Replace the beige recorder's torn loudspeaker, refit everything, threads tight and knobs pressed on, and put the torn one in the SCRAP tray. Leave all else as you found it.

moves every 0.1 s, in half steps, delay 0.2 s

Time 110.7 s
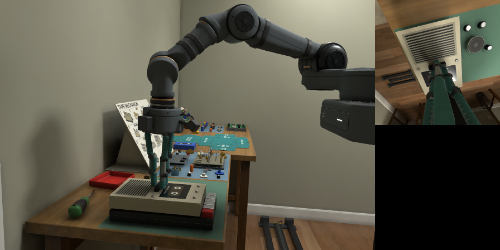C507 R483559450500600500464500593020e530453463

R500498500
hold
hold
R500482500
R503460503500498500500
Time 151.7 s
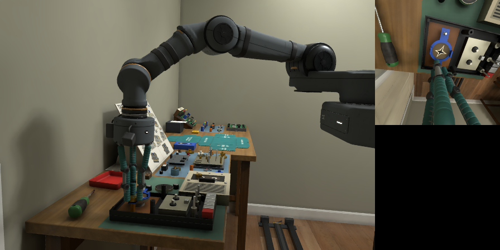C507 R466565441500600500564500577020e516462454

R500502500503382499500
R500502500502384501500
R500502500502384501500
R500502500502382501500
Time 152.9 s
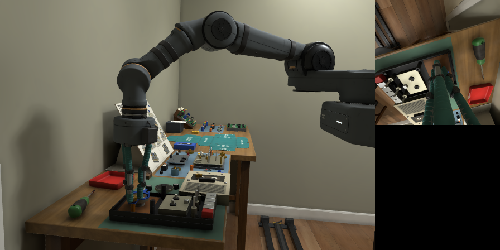C507 R466565441500600500413500451020e515460453

hold
R500502500500500500500
hold
hold
R500502500500502500510
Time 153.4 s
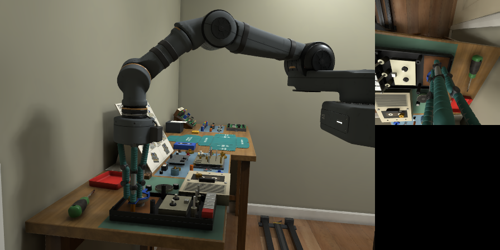C507 R466565441500600500425500434020e515460453

R500502500500510500508
R500502500500550500500
R498498499500594500500e504508501
R498498499498614499500
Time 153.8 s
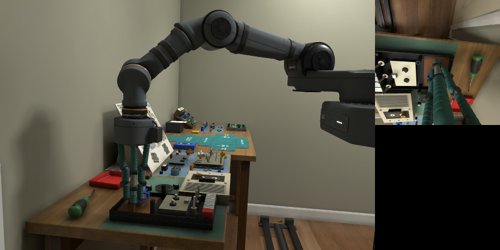C507 R466565441500600500420500440028e515460453

R500500500498616499500
R500500500498618499500
R500500500500618500500
R500500500500616500500
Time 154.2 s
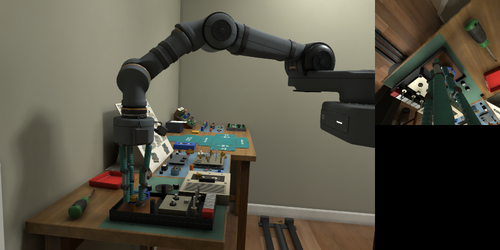C507 R466565441500600500402500520028e515461453

R500500500498616499500e501506503
R500500500498618499500
R500500500500618500500
R500500500500616500500e505506504
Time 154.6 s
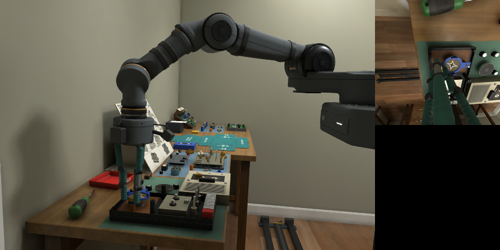C507 R466565441500600500455500589028e515461453

R500500500499616502500
R499500502499616502500
R502502501498616499500
R498500499498616499500
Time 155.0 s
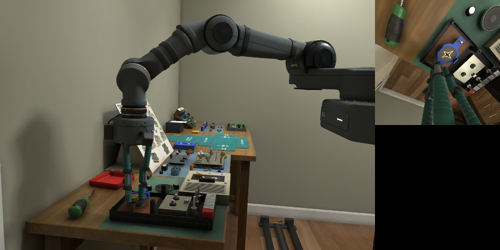C507 R466565441500600500541500591028e516462454

R500500500500618500500e506508502
R500500500499618502500
R500498500499616502500
R500498500498616499500
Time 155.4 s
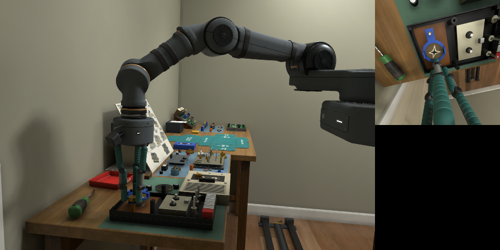C507 R466565441500600500597500525028e516464454

R500502500498616499500
R500502500500616500500e506512502
R500500500500608500484
R500500500500568500500
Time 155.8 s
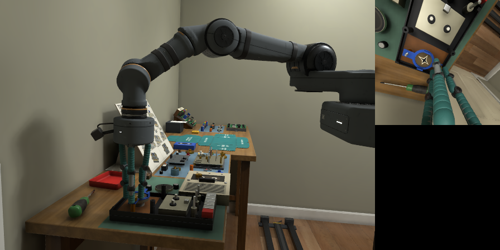C507 R466565441500600500581500441028e517464455

R500500500500516500500
R501500498500454500500
R500500500500406500500
R500500500500386500500
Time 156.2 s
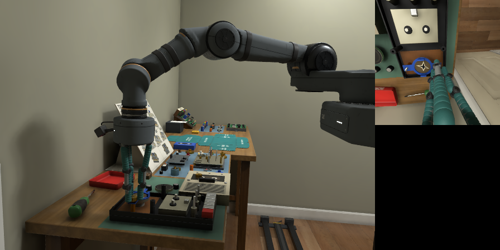C507 R466565441500600500556500417021e517466455

R500500500502384501500
R500500500502382501500
R500500500502382501500e499498497
R500500500500384500500
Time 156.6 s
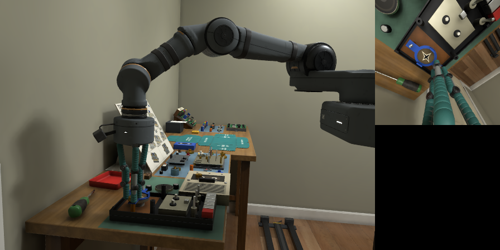C507 R466565441500600500599500488020e517464454

R500500500500384500500
R500500500502382501500
R500500500502382501490
R500500500502384501500e500502500
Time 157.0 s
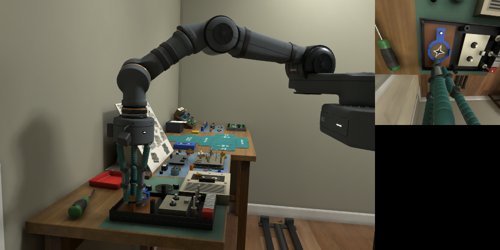C507 R466565441500600499572500569020e516463454

R500500500502384501500
R500500500502382501500
R500500500502382501500
R500500500502384501500
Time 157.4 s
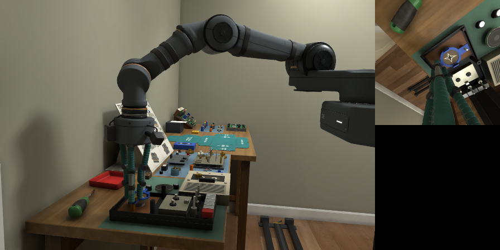C507 R466565441500600499480501598020e516462454

R500500500502384501500
R500500500502382501500e497500497
R500500500502382501500
R500500500502384501500
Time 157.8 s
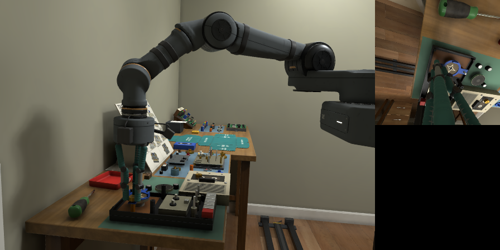C507 R466565441500600499417501556020e515461454

R500500500502384501500
R500500500504382501500
R500500500502390501500e501500498
R500500500502432501500
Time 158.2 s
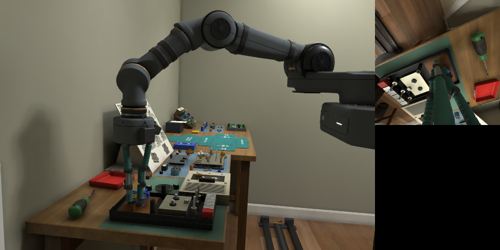C507 R466565441501600499404500470020e514460453

hold
hold
R500500500500500500500
hold
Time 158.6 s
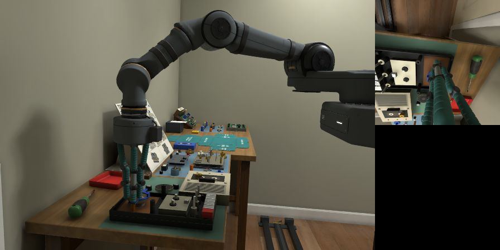C507 R466565441500600500424500435020e515460453

hold
R500500500500500500510
R500500500500508500508
R500500500500550500500
R500500500500594500500
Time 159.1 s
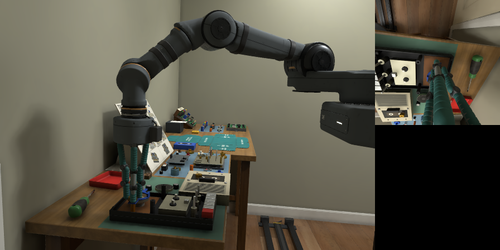C507 R466565441500600500424500435024e515460453

R500500500500612500500e504504501
R500500500498616499500
R500500500498618499500
R500500500500618500500
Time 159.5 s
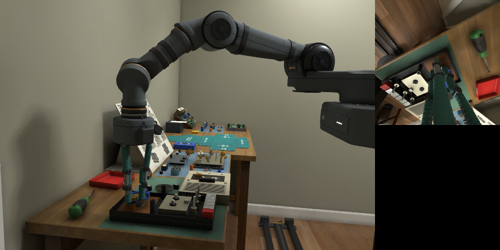C507 R466565441500600500400500498028e515460453

R501500498500616500500e506508502
R501500498499616502500
R499500502497616501500
R500500500498616499500
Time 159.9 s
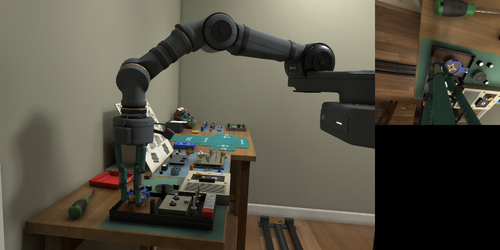C507 R466565441500600500436500577028e515461453

R499500502498618499500
R500500500500618500500
R500500500500616500500e502510501
R500500500500616500500
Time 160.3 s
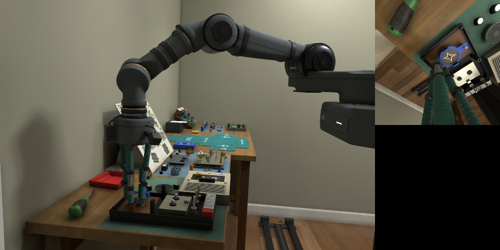C507 R466565441500600500520500598028e516462454

R500500500497618501500
R500500500497618501500
R500500500500616500500
R500500500500616500500e506512502
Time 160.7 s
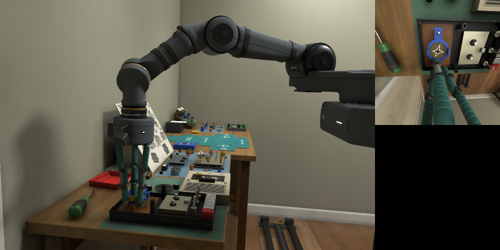C507 R466565441500600500589500546028e516463454

R500500500498616499500
R502500501498618499500
R500500500500618500500
R500500500500608500484
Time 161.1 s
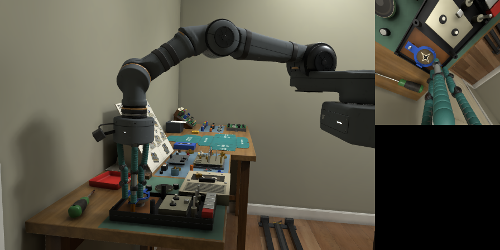C507 R466565441500600500592500460028e517465455

R500500500500566500500
R500500500500516500500
R498500499500454500500
R498500499500406500500
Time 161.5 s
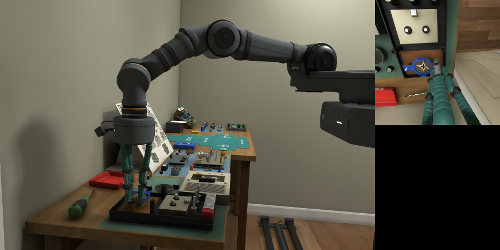C507 R466565441500600500551500414022e517465455

R500500500500386500500
R500500500502382501500e499498497
R500500500502382501500
R500500500500384500500
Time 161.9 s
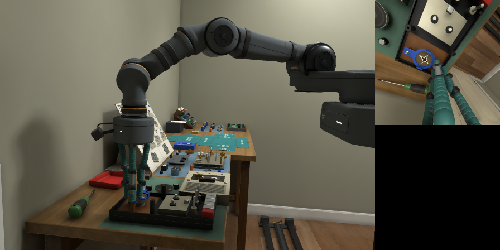C507 R466565441500600500594500466020e516464454

R500500500500384500500
R500500500502382501500
R500500500502382501500e499500497
R500500500502384501500
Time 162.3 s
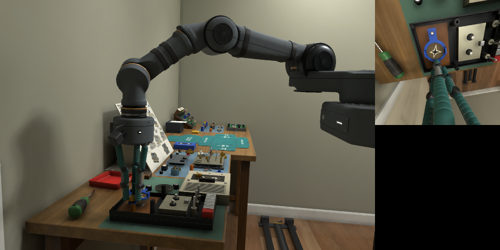C507 R466565441500600500579500561020e516462454

R500500500500384500500
R500500500500382500500
R500500500502382501500
R500500500502384501500e501498498
